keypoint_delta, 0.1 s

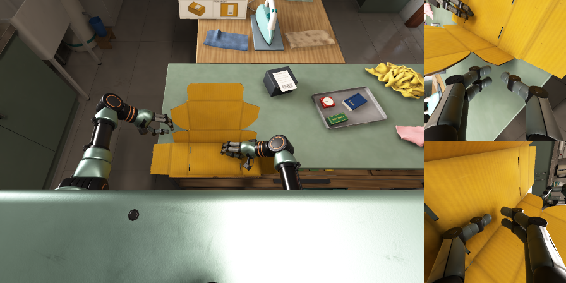R 64 752 288, -75 64 17, -61 -77 19, 16, tips 0 -15 144, 12 17 147, -12 18 147. L -186 708 378, 71 71 1, -66 67 -34, 15, tips 0 18 145, 12 -15 146, -12 -13 147. Base. Head 0 66. Camera 1628, 0 91 41, 100 0 0

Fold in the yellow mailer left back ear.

R504515498526532490474469507t500459504i500500500m500500500 L515523530497500486492509473t500497500i500504500m500502500 B500500500 E501500
